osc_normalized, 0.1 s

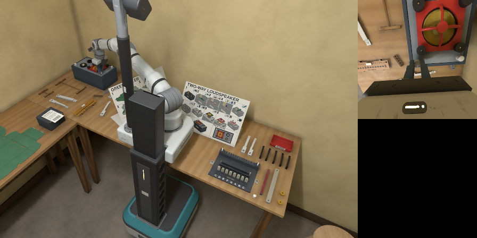R 331 719 951, -1 11 -99, 100 -1 -1, 15. Base. Camera -869 -493 2012, 67 31 -68, 46 -89 5

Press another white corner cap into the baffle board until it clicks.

[0.001, 0.001, -0.025, 0.000, 0.000, 0.000, 0.99, 0.000, 0.000, 0.000]
